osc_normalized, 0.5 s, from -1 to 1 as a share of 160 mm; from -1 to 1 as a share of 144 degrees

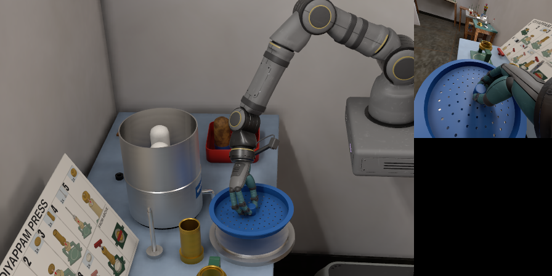R 426 284 833, -37 24 -90, 54 84 0, 17, tips 12 24 104, 17 54 105, 3 54 105. Base. Camera 348 1476 1780, 13 -84 -53, -99 -12 -5

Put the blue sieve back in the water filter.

[0.137, -0.065, 0.708, -0.001, -0.001, -0.069, 0.93, 0.000, 0.000, 0.000, 0.000, 0.000, 0.000, 0.000, 0.000, 0.000, 0.000, 0.000, 0.000]
